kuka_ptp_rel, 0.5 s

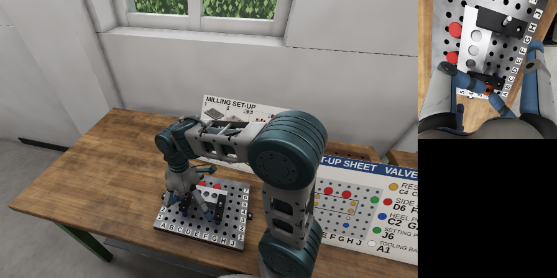R joints -15 -53 10 112 -1 62 -81, 335 343 957, -4 -7 -100, -87 49 0, 13, tips 0 -16 127, 109 0 150, 0 16 127, -97 0 156. Torso joints 575. Base. Head 14 43. Camera 20 183 1552, 71 18 -68, 25 -97 0

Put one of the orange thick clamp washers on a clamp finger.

PTP_REL {A1 0.13, A2 -0.19, A3 1.06, A4 0.93, A5 0.06, A6 -2.00, A7 -0.02}
GRIP(0.0)
